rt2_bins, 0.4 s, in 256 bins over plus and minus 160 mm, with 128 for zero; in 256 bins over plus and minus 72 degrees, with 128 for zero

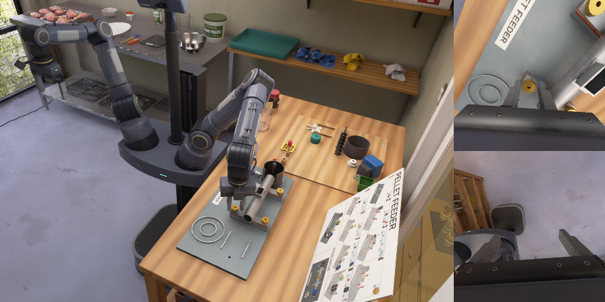R 298 -340 249, 0 0 -100, 0 -100 0, 110. L 336 474 62, 0 0 -100, -52 85 0, 32. Base. Camera 1055 741 910, -72 -31 -62, -44 90 5

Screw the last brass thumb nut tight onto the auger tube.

0 128 128 128 128 128 128 0 129 127 128 128 128 211 182 128 128 128
